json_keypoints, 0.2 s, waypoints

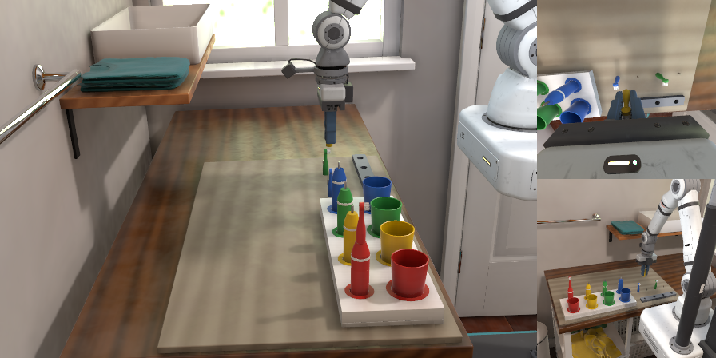R 475 13 140, 1 0 -100, 0 -100 0, 13. Base. Camera 606 1225 570, 0 -92 -40, -100 1 -4
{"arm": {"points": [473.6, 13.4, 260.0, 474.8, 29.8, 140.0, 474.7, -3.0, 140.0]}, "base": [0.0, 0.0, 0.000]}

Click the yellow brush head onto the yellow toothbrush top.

{"arm": {"points": [474.3, 104.0, 290.0, 476.0, 113.4, 170.0, 475.9, 93.4, 170.1]}, "base": [0.2, -0.1, 0.001]}
